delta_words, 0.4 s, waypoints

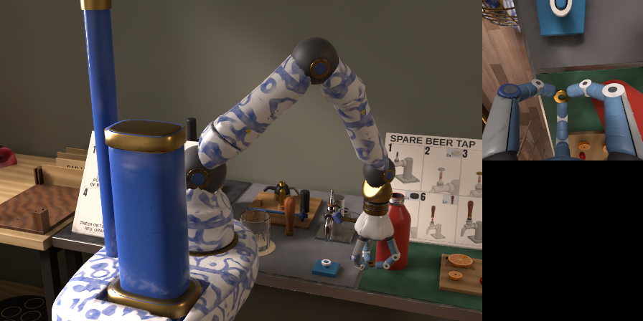R 309 750 1320, -2 100 0, 81 1 59, 19, tips 0 -19 132, 15 7 132, -15 8 132. Base. Camera 786, 0 34 94, 100 1 0

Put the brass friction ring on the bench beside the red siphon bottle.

R left 1 down 30 tipaway 0 close 15t500502499i498499499m503499499 B500500500
